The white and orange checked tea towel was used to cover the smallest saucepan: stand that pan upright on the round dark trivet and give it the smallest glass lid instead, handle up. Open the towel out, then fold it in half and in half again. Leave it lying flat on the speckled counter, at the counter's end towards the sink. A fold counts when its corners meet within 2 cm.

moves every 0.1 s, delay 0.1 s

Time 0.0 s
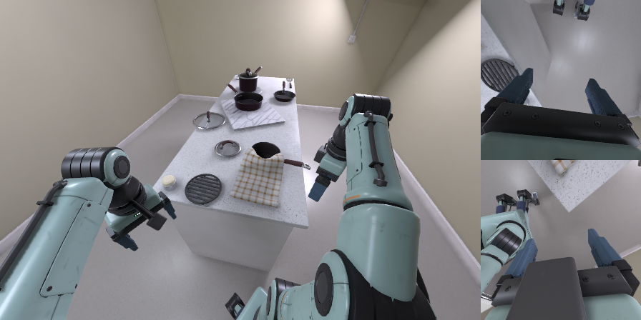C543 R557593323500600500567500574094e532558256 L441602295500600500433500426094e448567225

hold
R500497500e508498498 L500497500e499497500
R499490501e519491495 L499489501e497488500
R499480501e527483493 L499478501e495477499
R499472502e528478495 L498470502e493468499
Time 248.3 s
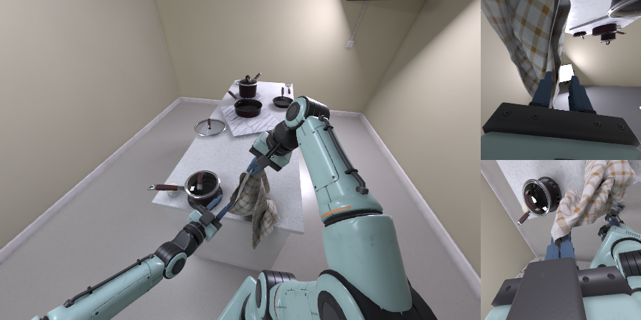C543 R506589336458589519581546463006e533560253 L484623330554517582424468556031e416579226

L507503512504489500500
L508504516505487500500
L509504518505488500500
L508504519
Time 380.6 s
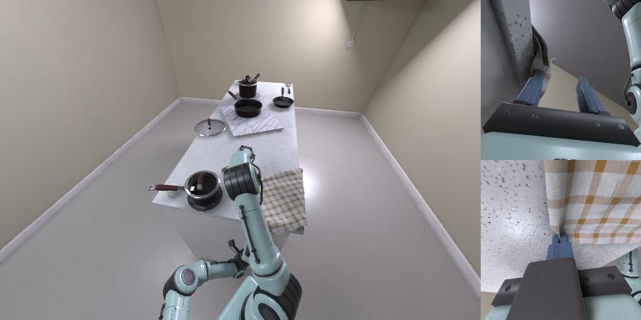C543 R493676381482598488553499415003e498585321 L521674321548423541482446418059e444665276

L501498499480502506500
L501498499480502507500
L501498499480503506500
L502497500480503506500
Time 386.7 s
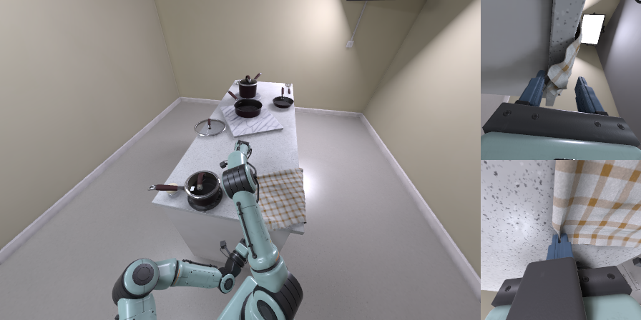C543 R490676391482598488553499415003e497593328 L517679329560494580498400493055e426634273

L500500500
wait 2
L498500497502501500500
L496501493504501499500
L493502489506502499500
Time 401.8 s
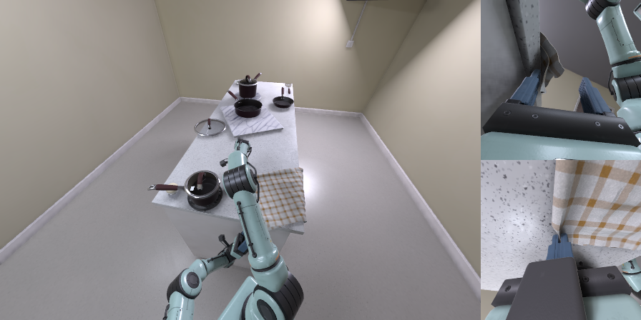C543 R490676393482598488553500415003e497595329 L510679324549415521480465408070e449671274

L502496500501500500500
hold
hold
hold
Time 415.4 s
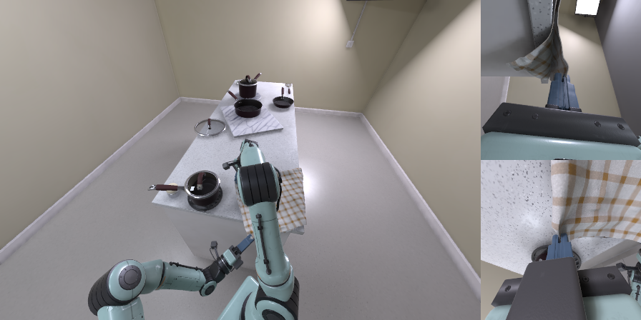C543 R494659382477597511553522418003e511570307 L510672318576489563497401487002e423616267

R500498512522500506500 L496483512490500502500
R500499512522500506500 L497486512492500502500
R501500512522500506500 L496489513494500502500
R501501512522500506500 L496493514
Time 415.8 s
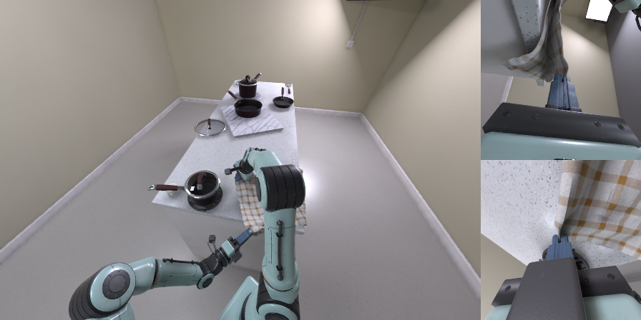C543 R494659386470589535551545427003e522566302 L509666322577498564499400498002e424607264

R501501511521500506500 L496496514
R502500509517501504500 L497498512
R503500506512501502500 L498499508
R501500503509500501500 L498500505
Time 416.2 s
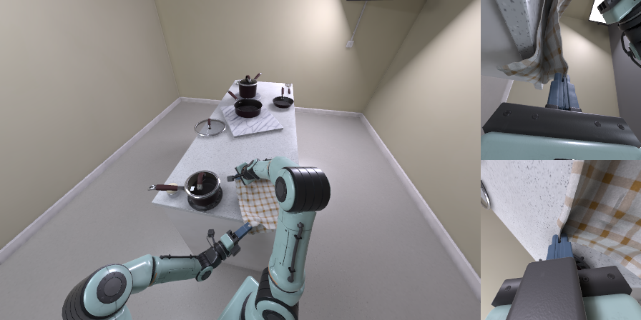C543 R494659389465577554547564439003e530567301 L508665327577500564500400500002e424606263

R500500502507500501500 L498500504
R501500502506500501500 L499502503
R502501500504500501500 L500507500502500499500
R502502497 L501512497503500499500
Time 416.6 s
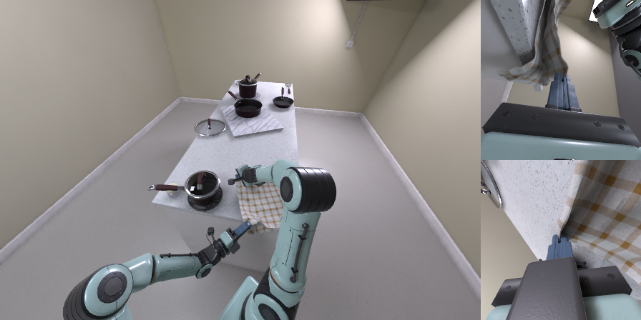C543 R495659390465572560546569444003e532567301 L507665328577500564500400500002e424607264

R502502495 L501516495504500499500
R501501493501500500500 L501517494504500499500
R501501493 L501518493504500499500
R501502493 L502518492504500499500
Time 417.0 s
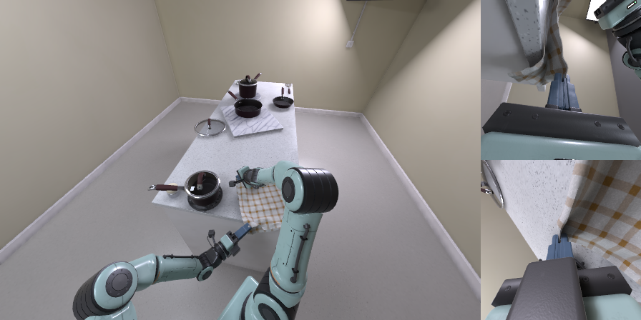C543 R495660388464571561546570445003e533566300 L508670326577496564499400495002e423614267

R501502493 L502517493504500499500
R501502494 L501514494504500499500
hold
L500504498
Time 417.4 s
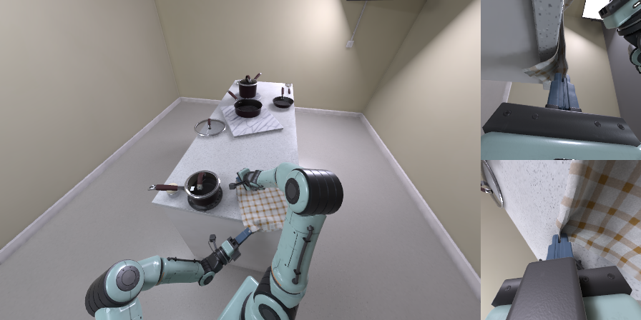C543 R496660386464570561546570446003e534566300 L508675324577492564498400491002e423619268

L500501500
hold
hold
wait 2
R499501500498499500500 L500499501
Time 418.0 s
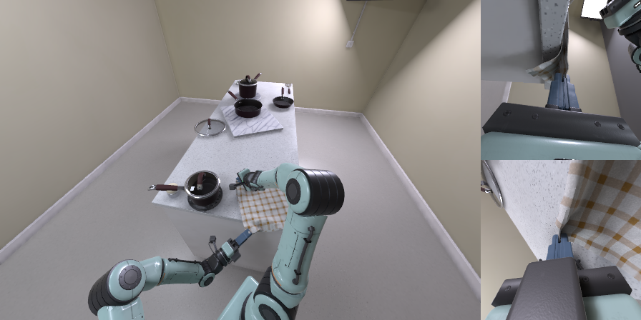C543 R496661386464571561546570446003e534566300 L508676324577491564497401490002e423620269

R499502501496500499500 L500498501499500501500
R499502503494500499500 L500497502
R499502504494500498500 L500496502498500501500
R498502505493500499500 L500496502498500500500
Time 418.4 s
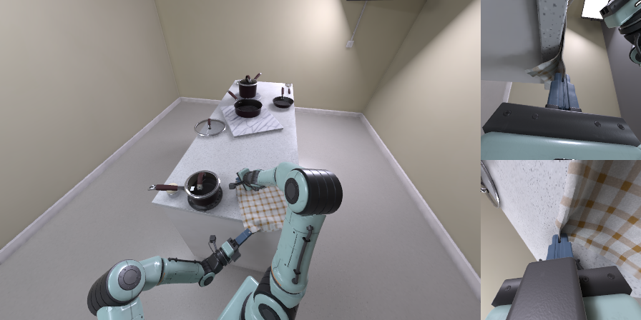C543 R495661386465573559546568443003e533566300 L508676324577492564498400490002e423619269

R498504504492500498500e490503507 L500495503498500500500
R499505504490500498500e488503508 L500495503498500500500
R500506504489500497500e487504509 L499494503497500500500
R500507506486500496500e480505513 L499493504497500501500
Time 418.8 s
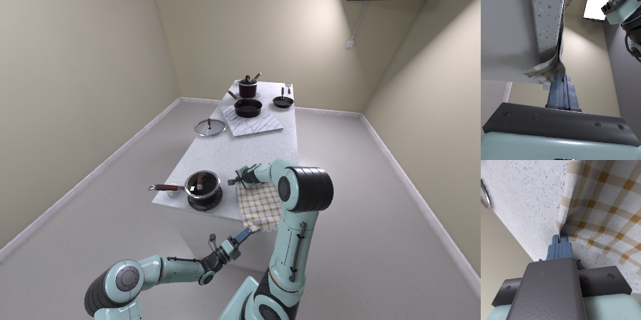C543 R495662388466579550548561437003e529567303 L508674325577494564498400493002e423617268

R500509507483501495500e471509518 L499491505496500501500
R499511509480501494500 L500490506495500501500
R498512509478500494500 L499490507495500501500
R498513509478500494500 L500492506
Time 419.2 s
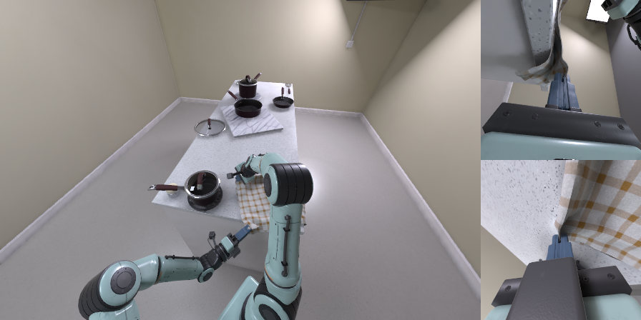C543 R494665390471590533551544426003e518571310 L508671327577498564499400498002e424612266

R498515508478500494500 L499496505
R497517508478500494500 L500499504499500500500
R497518508478500495500 L500500504
R497517507479500495500 L500500504
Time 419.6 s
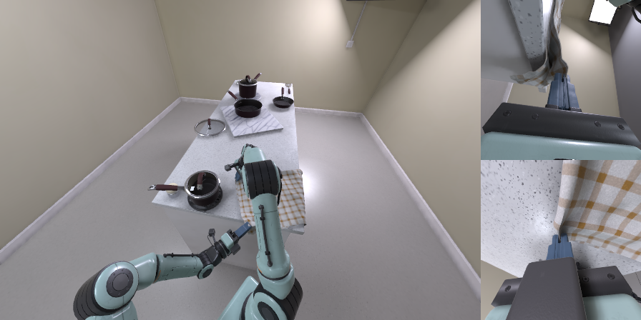C543 R494670393477597512553523418003e509579319 L507669329577499564500400499002e424610266

R499514505482500496500
R499510503488500497500 L500500502
hold
hold
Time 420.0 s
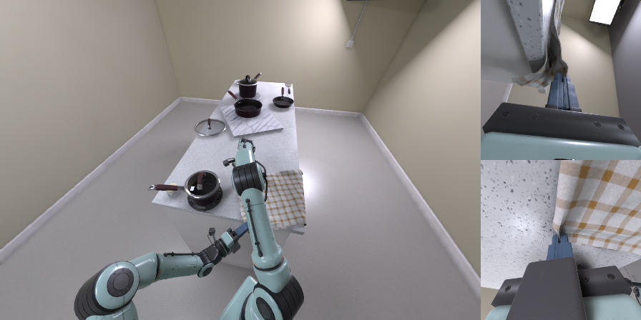C543 R493675395482598489553500415003e503594330 L508669330577500564500400500002e424611266

hold
hold
R499499501500500500506
R499499500500500500513
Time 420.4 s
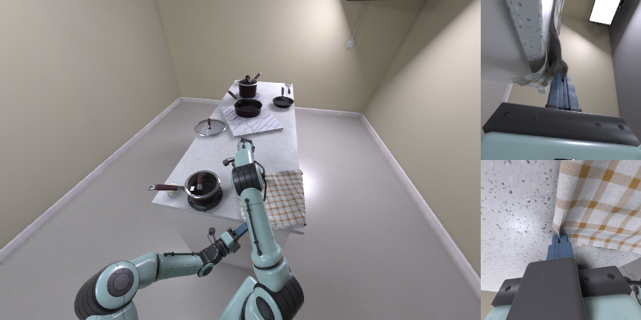C543 R493675395482598489553500415008e503594330 L508669330577500564499400500002e424611266

R500498500
R500498500500500500514
R500497500
R500497500500500500514
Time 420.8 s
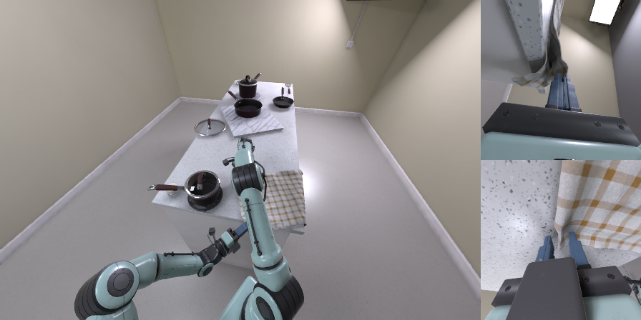C543 R493675395482598489553500415030e503594330 L508669330577500564499400500002e424611266

R500497500
R500497500500500500509
R500497500
R500497500500500500507
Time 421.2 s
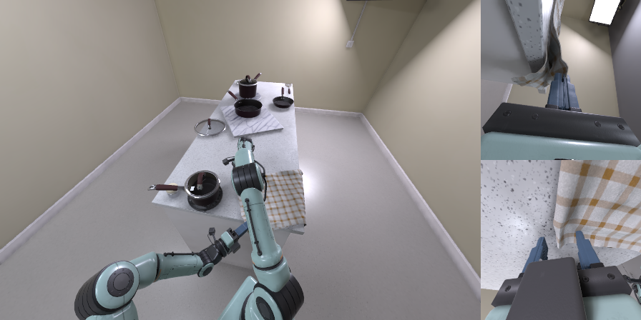C543 R493674395482598489553500415053e503593330 L508669330577500564499400500002e424611266

hold
R500498500
hold
hold
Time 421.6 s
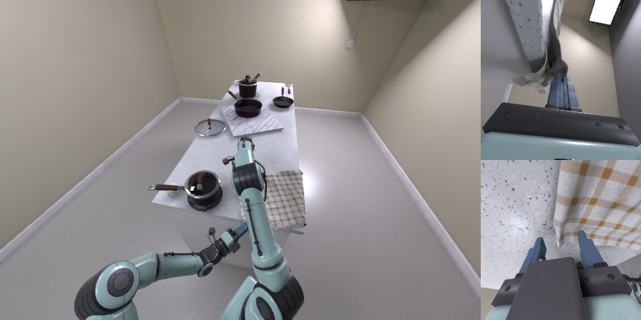C543 R493673395482598489553500415060e503593330 L508669330577500564499400500002e424611266

hold
R500494500500500500496 L500498500499500500500
R500488499500500500489 L501496501498500501500
R499481498 L502493502497500501500
R498480495500502500486 L503490502496500501500
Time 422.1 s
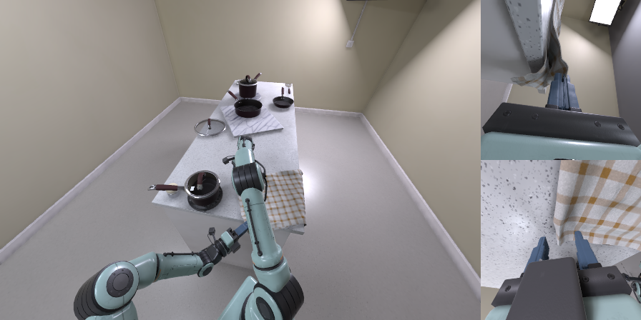C543 R493671395482598489553500415049e504592329 L508669330577501564500400501002e425609265

R497485490500506498500 L504486503495500501500
R495494483501510497486 L506483504493500501500
R495500478502513496500 L508481505492500502500
R495503475502514496488 L508480505492500502500
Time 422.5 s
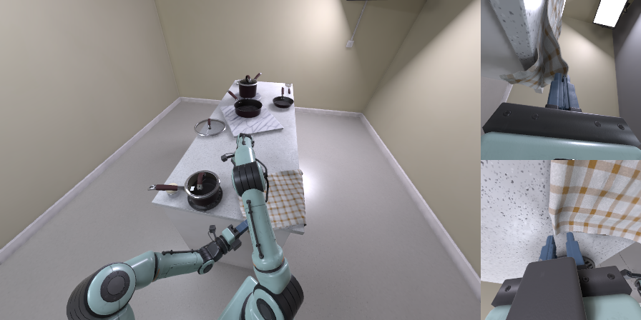C543 R492666391484598491547499412021e503585323 L509664331577506564501400507002e426602263

R495504475502515496500 L509479505492500502500
R494504476501514496492 L508480505492500502500
R494504479501512496500 L507483504493500502500
R496503484501509497500 L505487503495500501500
